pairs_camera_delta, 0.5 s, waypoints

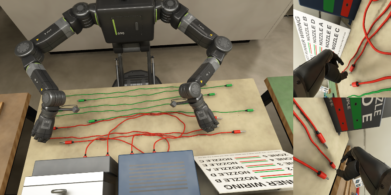R -487 179 857, -60 41 69, 6 88 -47, 14, tips 15 26 124, 15 68 125, 7 44 74, -10 40 66, -21 39 59. L 302 130 866, 63 32 70, -8 -88 48, 13, tips 15 -27 124, 15 -67 125, 6 -43 74, -10 -40 66, -21 -39 60. Base. Camera 887, -2 -47 -88

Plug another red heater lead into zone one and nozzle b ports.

R: position x=-6 y=+24 z=+38 rotation rx=-0.6 ry=-6.5 rz=+2.9 grip=+1 thumb thumb_x=+0 thumb_y=+0 thumb_z=+0 index index_x=+0 index_y=+0 index_z=+0 middle middle_x=+0 middle_y=+0 middle_z=+0 ring ring_x=+0 ring_y=+0 ring_z=-1 little little_x=+0 little_y=+0 little_z=+0 | L: position x=+8 y=+22 z=+39 rotation rx=+1.2 ry=+2.9 rz=-8.9 grip=-1 thumb thumb_x=+0 thumb_y=+1 thumb_z=+1 index index_x=+0 index_y=+0 index_z=+0 middle middle_x=+0 middle_y=-1 middle_z=+0 ring ring_x=+0 ring_y=+0 ring_z=-1 little little_x=+0 little_y=+0 little_z=+0
